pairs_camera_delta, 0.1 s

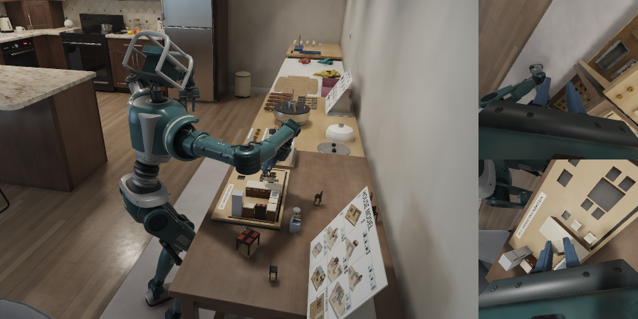R 115 38 1479, -42 76 49, 72 -6 70, 21. L -279 -281 1999, -3 89 46, 96 -10 25, 30. Base. Camera 855, 1 -89 -46

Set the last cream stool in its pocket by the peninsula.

R: position x=-51 y=-16 z=+27 rotation rx=+10.9 ry=-17.4 rz=-0.4 grip=-6 | L: position x=+0 y=+0 z=+0 | base forward=+0 left=+0 turn_left=+0.0
